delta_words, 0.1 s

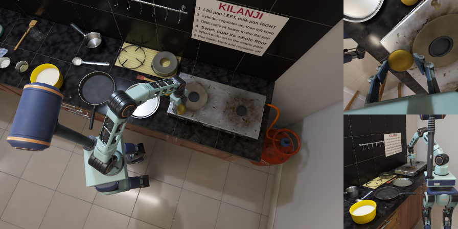R 52 1276 431, 8 99 -14, 65 5 76, 78. Base. Camera 2244, 0 96 29, 100 0 0

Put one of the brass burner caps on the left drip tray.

R right 19 up 1 away 19 tipaway 1 ccw 17 tipleft 1 close 10 B500500500
